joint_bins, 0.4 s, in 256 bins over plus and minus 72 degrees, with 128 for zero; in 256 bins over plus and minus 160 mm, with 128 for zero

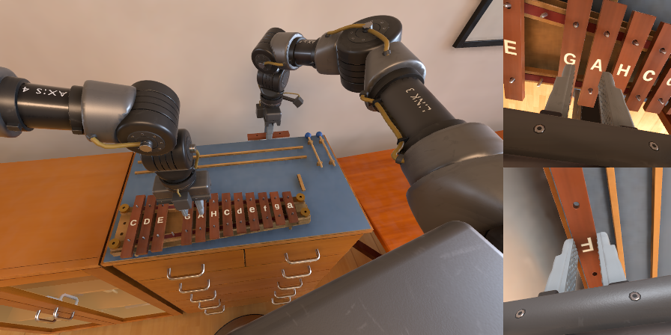R joints 98 24 -116 59 -73 18 51, 651 -316 1011, 0 1 -100, -96 26 0, 23. L joints 106 -1 -108 107 -68 10 2, 429 -3 1042, 0 0 -100, -27 -96 0, 28. Torso joints 829. Base. Camera 123 -32 1521, 60 -25 -76, -39 -92 0

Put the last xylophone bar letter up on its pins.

138 127 119 149 136 132 87 0 131 152 125 146 127 125 121 64 128 128 128 128
